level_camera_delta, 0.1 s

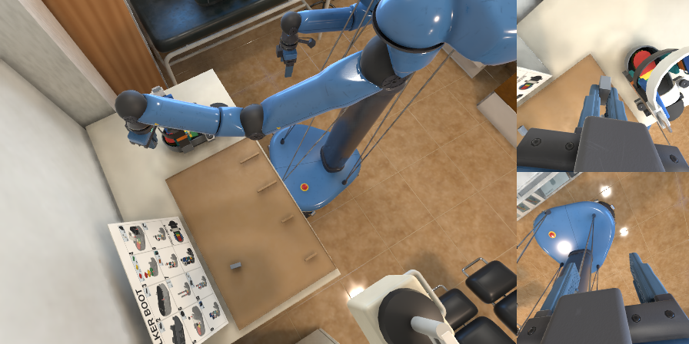R 107 1018 840, 0 100 0, -18 0 98, 72. L -346 837 404, -14 99 5, 27 -1 96, 13. Base. Camera 1121, -1 94 34, 100 1 0

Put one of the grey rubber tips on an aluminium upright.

R500500500500500500500 L498487522491533502487 B500500500
